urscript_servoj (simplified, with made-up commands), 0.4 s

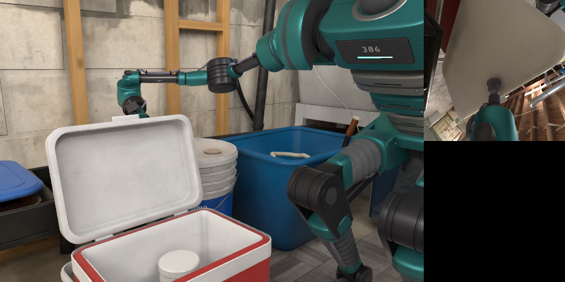R joints 41 68 16 70 130 -102 -61, 425 -480 493, 19 88 -44, -76 42 50, 0. Torso joints 45. Camera 856 332 675, -62 -76 -23, -78 63 0
servoj([0.7233, 1.1936, 0.2821, 1.2177, 2.2650, -1.7769, -1.0564])
rq_move(255)
set_torso([0.045])

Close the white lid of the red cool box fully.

servoj([0.7847, 1.1316, 0.2511, 1.2030, 2.4259, -1.8736, -1.0143])
set_torso([0.044])
